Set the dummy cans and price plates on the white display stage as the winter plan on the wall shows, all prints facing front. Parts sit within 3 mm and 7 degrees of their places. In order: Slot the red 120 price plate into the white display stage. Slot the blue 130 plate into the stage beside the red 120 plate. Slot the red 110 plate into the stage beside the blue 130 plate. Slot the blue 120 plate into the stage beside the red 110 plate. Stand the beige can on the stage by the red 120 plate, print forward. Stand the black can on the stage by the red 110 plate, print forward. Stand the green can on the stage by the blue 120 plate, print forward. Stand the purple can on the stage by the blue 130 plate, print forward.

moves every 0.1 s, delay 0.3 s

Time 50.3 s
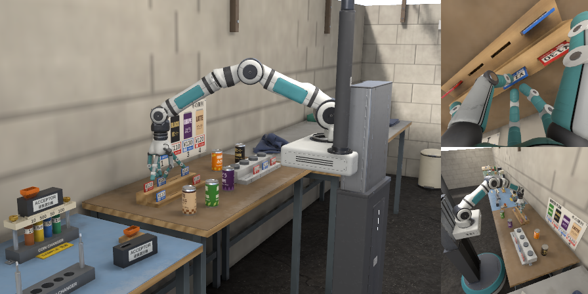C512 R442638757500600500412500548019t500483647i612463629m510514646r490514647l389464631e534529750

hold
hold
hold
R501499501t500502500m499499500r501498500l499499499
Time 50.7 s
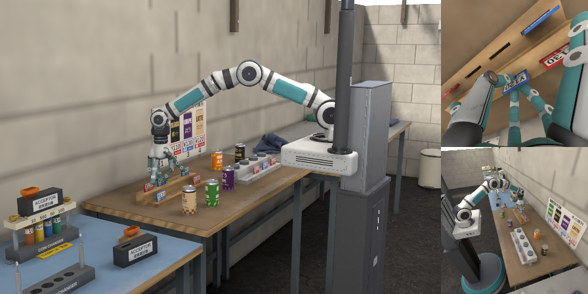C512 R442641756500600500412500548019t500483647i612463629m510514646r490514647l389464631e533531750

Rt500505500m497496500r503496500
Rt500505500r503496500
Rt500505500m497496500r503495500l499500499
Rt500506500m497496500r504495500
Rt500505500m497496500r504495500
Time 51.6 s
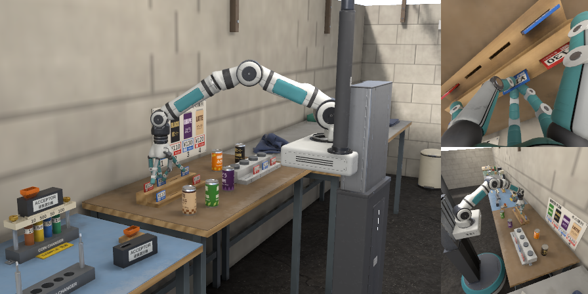C512 R442641757500600500412500548005t500491648i612463629m507509648r493508649l389464631e533531750

R501498500t500516490i495502505m492490489r510488489l505502504
R501495500t500514492i494502505m492490491l507502506
R502491500i494502505r509488491l507502506
R502484500i494502505l506502505
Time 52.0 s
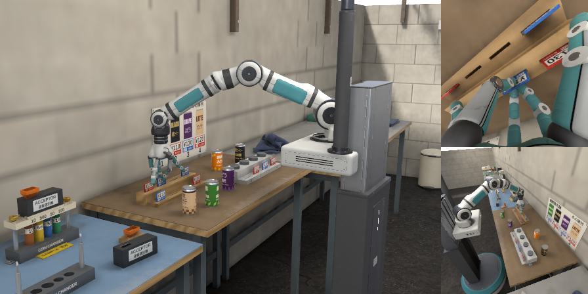C512 R442641757500600500412500548003t500492647i611464630m506508648r494507648l390464632e533531750

R503477501i494502505
R508471504i494502504l503501502
R516468508501500501500i494502504m492490492
R526470513502500501500i493502504
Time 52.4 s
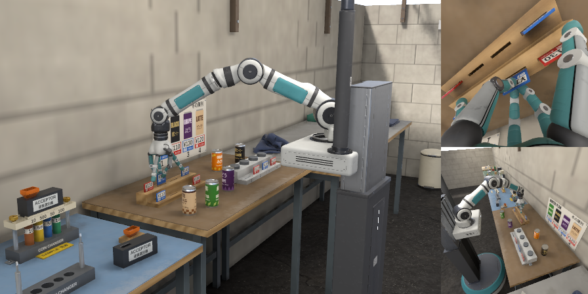C512 R443636757500600500412500548002t500493647i604466636m506508647r494508648l397467638e534529750

R536475518502500501500i493502504l502501501
R546484524503500502500i493502504l504501502
R553491529503501502500
R557496530503501502500i496501502m492491493l505501503
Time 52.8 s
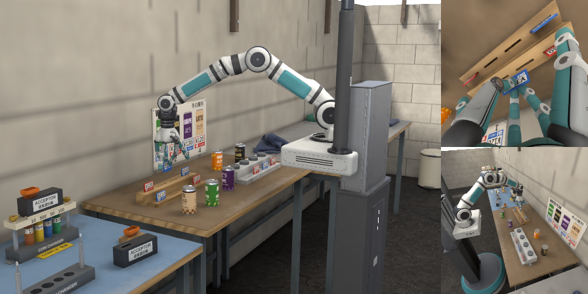C512 R451624761499600502412498548002t500493647i597469641m506508647r494508648l400467640e541517751

R559498531504501502500i497501501l505502503
R560499531504501501500
R560499531503501501500
R560499531503501502500
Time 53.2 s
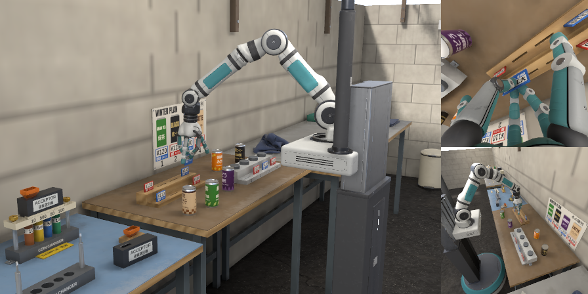C512 R474620774495600506413492548002t500493646i591470644m506508647r494508648l405469642e558501754

R560499531504501502500
R560499531504501502500
R558500530504501501500
R555506528504501501500
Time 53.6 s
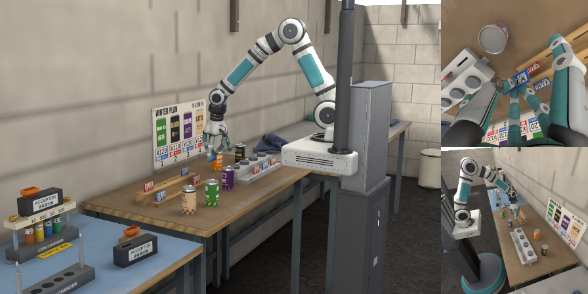C512 R500620788491599511414487549002t500493646i589471645m506508647r494508648l408470644e575491757

R549513526503501501500
R540519521502501501500
R530525516502500501500
R519529510502500500500
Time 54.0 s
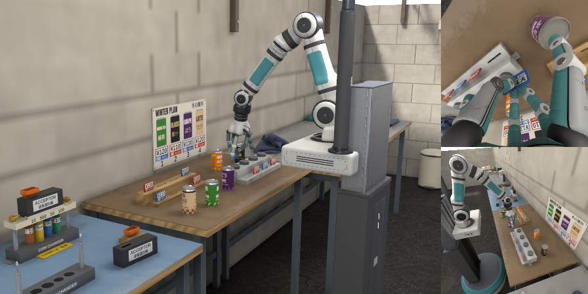C512 R524622800488598517415482549002t500493646i589471645m506508647r494508648l408470644e590485757

R510529506
R505523502
R502516501
R501509500t501513492m492492494r510487490
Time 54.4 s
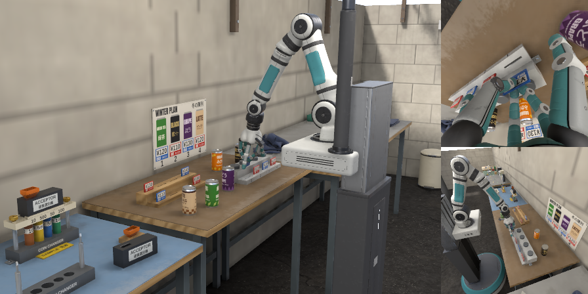C512 R535634807487597519415480549002t500493646i589471645m506508647r494508648l408470644e589487762

R502505500
R501502500
hold
hold
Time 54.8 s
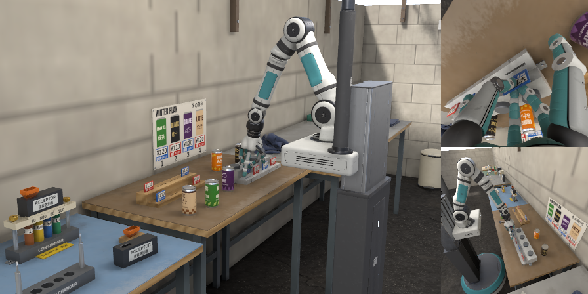C512 R536641807488597519415480549002t500493646i589471645m506508647r494508648l408470644e583490767

hold
hold
hold
hold
R501500500
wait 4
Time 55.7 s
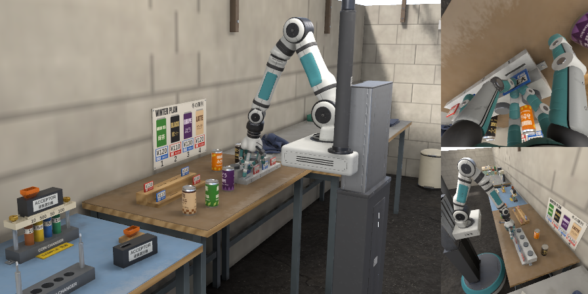C512 R536641807488597519415480549002t500493646i589471645m507508647r495508648l408470644e582490767

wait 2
R502503500502500500500
R502507500503499499500
R502506500
R501503500
R501503500
